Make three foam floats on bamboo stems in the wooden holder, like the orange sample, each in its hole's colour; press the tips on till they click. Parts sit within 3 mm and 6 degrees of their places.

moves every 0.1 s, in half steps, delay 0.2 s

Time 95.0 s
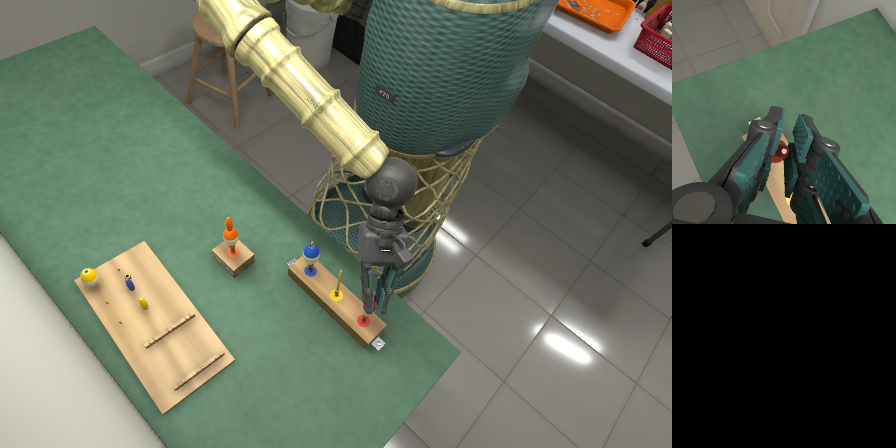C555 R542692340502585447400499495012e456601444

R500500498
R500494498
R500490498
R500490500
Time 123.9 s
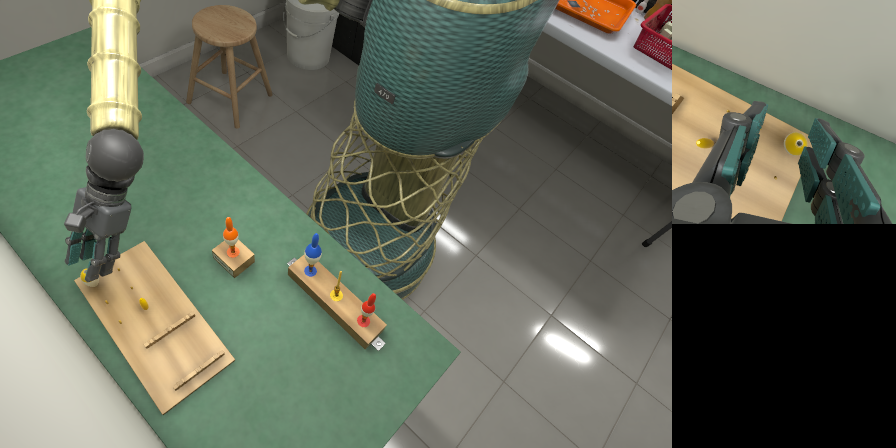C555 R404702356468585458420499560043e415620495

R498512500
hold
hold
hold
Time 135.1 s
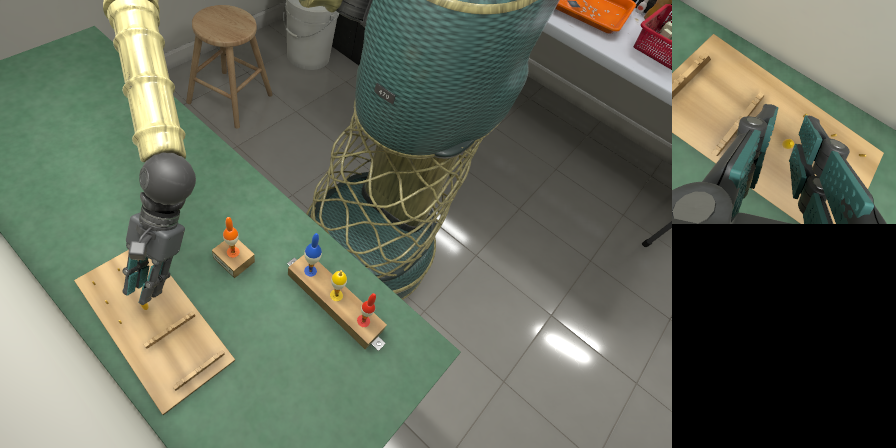C555 R431706346474585455413499548024e420619483

R496518499
R502506500
hold
hold
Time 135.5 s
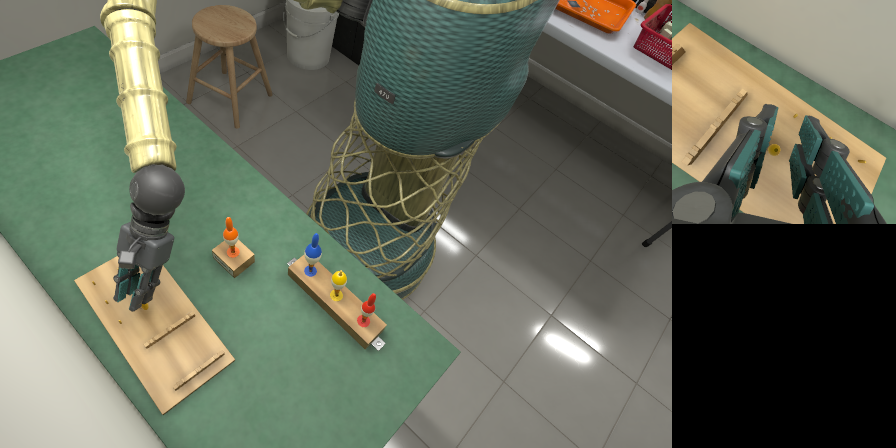C555 R428711345474585455413499549024e419621482

R500514500
R502528498
R502540498
R500542500e495526497
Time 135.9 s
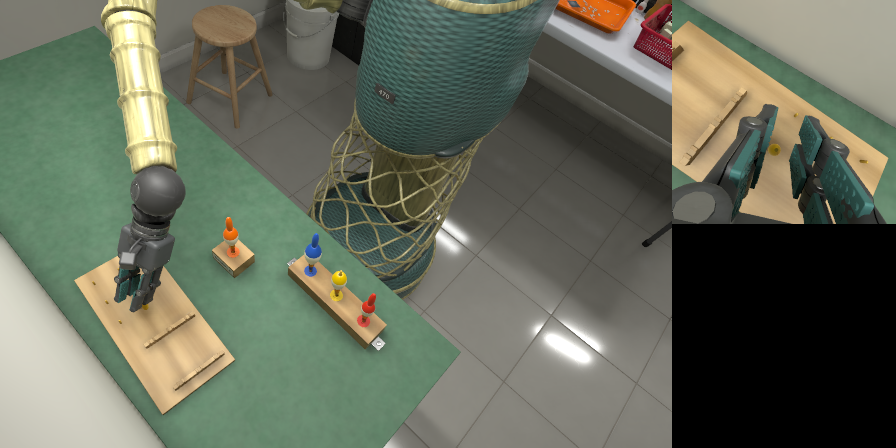C555 R428713345474585455413499549024e420622481

R500532500
R500520500498500498500
R502510500
R500504502500500500500
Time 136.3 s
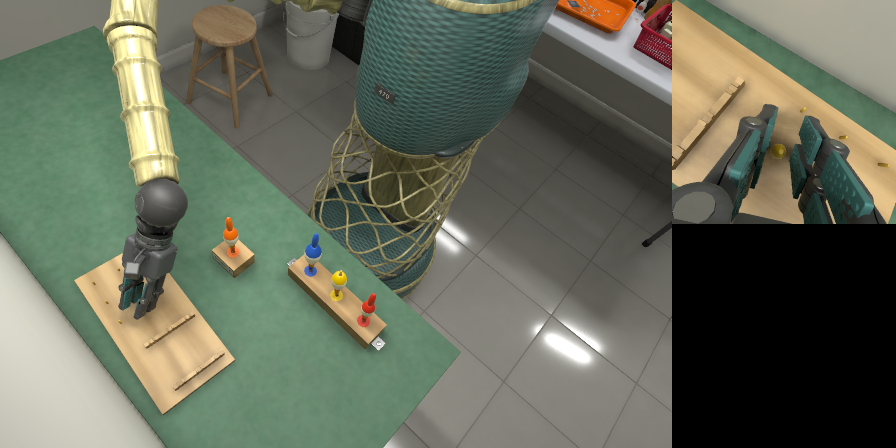C555 R428721345474585454413500549024e419627480

R500500500
hold
R500500500500500500475
hold
hold
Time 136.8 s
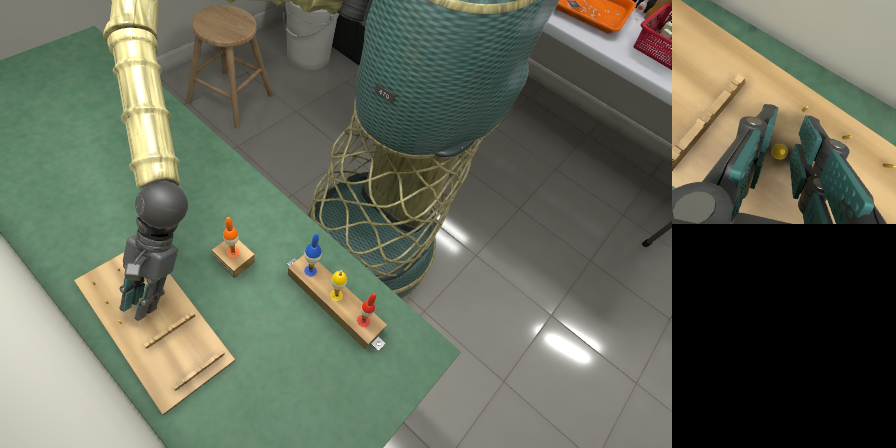C555 R428721345474585454413500549024e419627480

hold
hold
hold
R502486500
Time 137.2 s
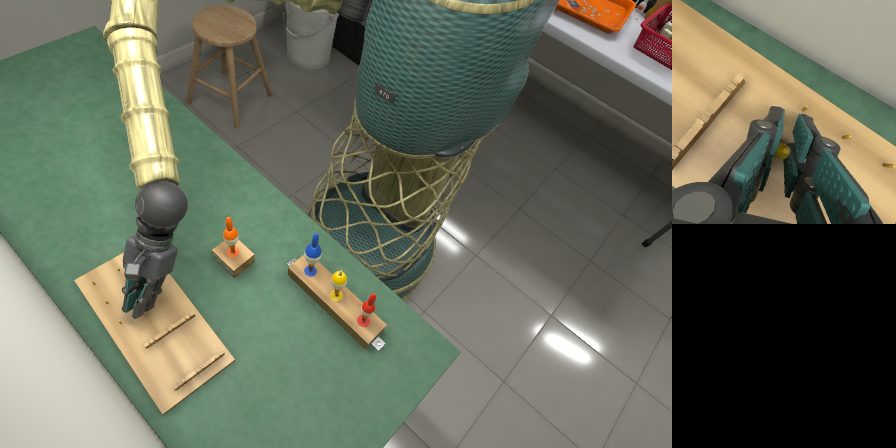C555 R428721345474585454413500549012e419627480

R502468500
R510444501500498500500e503472508
R523426503500496500500e504464512
R547418505500492502500e506456513
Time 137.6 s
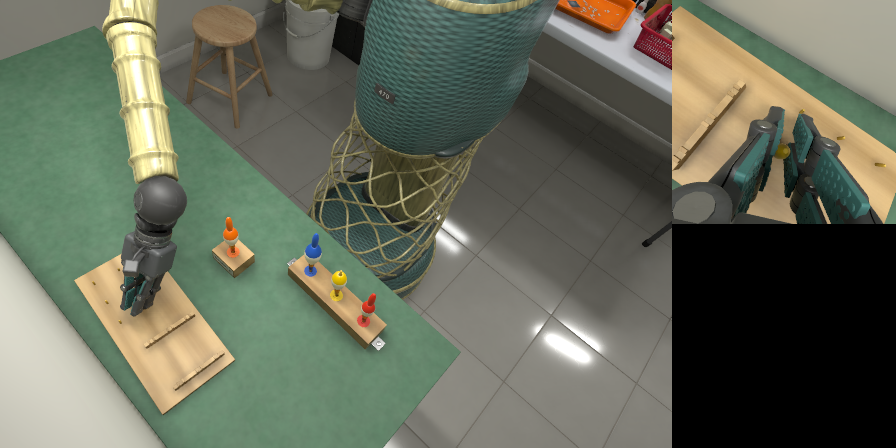C555 R429715345475585454412500548012e419624481

R570422506502488502500e511454506
R588434507502486502500e514456500
R594444506500484502500e516460496
R600454508500484500500e515464494
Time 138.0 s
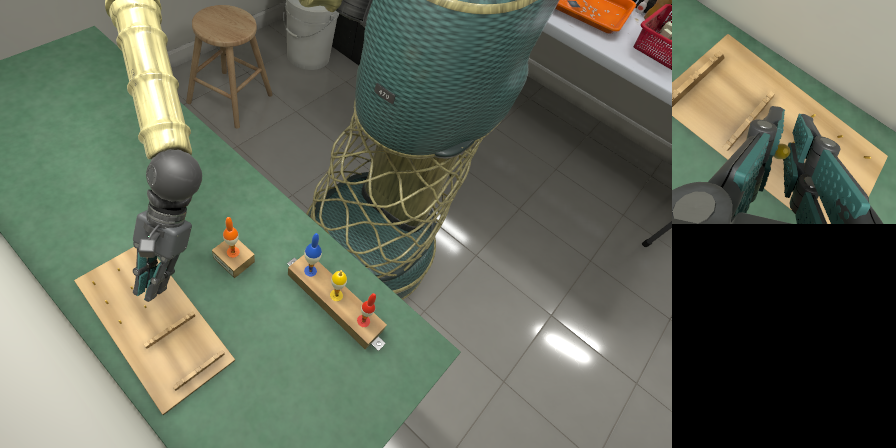C555 R442699347477585453409498541012e421614483

R602458509502484500500e517468489
R604464509502486500500e520470483
R604468509500486502500e521470481
R607472511500484502500e523472478
